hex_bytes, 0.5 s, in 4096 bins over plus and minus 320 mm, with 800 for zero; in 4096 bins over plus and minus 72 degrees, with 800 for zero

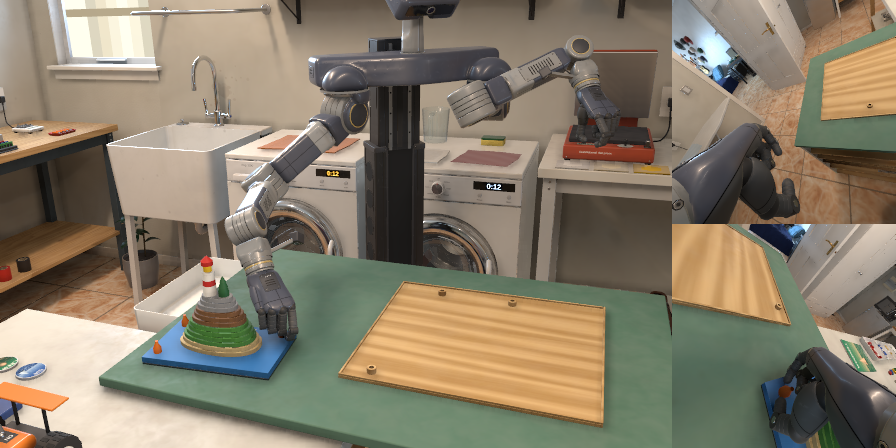R -127 643 1168, 0 100 0, 49 0 -87, 12, tips 18 28 107, 18 65 108, 6 44 64, -10 42 58, -22 41 52. L 595 354 1529, -1 100 0, -26 -1 97, 22, tips 17 -21 107, 17 -72 108, 7 -44 74, -10 -40 66, -22 -39 59. Base. Camera 657, -1 33 94, 100 3 0

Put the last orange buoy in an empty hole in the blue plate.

7FE7FA75080080280ED277FF8057F98008008008007FE82E8017F68228047E881E800800800800800800C46800800800800800800800800800800800800800800800800800800
